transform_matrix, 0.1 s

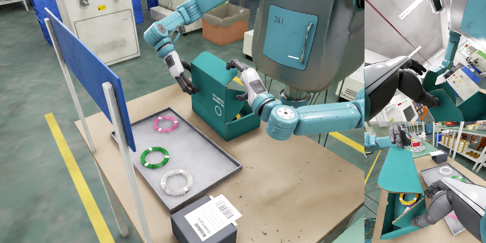R 441 -134 147, -62 28 -73, 61 76 -23, 73, tips 15 2 125, 21 90 125, 4 90 125. L 425 60 224, -12 -88 -45, 6 45 -89, 82, tips 15 2 124, 22 -96 125, 4 -95 125. Base. Camera 958 603 657, -41 -68 -61, -83 56 -6
right matrix: -0.496 0.608 -0.619 0.441 0.588 0.760 0.276 -0.134 0.639 -0.227 -0.735 0.147; gripper: 0.073; thumb: 0.015 0.002 0.125; index: 0.021 0.090 0.125; middle: 0.004 0.090 0.125
left matrix: -0.990 0.063 -0.125 0.425 0.140 0.449 -0.882 0.060 0.000 -0.891 -0.454 0.224; gripper: 0.082; thumb: 0.015 0.002 0.124; index: 0.022 -0.096 0.125; middle: 0.004 -0.095 0.125
base: 0.000 0.000 0.000

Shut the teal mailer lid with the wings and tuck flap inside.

right matrix: -0.489 0.617 -0.617 0.440 0.594 0.753 0.282 -0.124 0.639 -0.228 -0.735 0.147; gripper: 0.072; thumb: 0.015 0.003 0.125
left matrix: -0.992 0.059 -0.113 0.422 0.128 0.490 -0.862 0.048 0.004 -0.870 -0.494 0.224; thumb: 0.015 0.001 0.124
